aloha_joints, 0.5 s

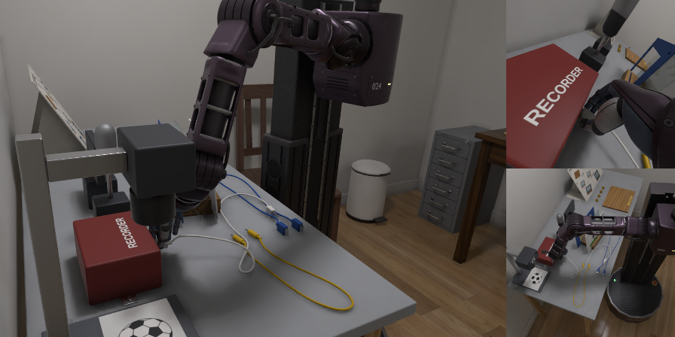R joints -30 105 -56 79 -58 50 -12, 38 -616 47, -5 -20 -98, -96 28 0, 17, tips 11 25 104, 17 54 106, 3 54 106, -10 47 102, -23 50 92. Torso joints 693. Base. Camera 634 -969 445, -66 67 -35, 70 72 4
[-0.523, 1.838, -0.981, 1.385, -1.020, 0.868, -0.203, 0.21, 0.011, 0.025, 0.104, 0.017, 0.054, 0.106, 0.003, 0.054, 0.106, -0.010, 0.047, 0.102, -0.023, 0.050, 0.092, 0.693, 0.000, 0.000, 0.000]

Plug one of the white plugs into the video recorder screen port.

[-0.523, 1.839, -0.983, 1.384, -1.020, 0.867, -0.203, 0.02, 0.015, 0.048, 0.095, 0.017, 0.042, 0.101, 0.004, 0.048, 0.103, -0.010, 0.048, 0.102, -0.023, 0.050, 0.092, 0.693, 0.000, 0.000, 0.000]
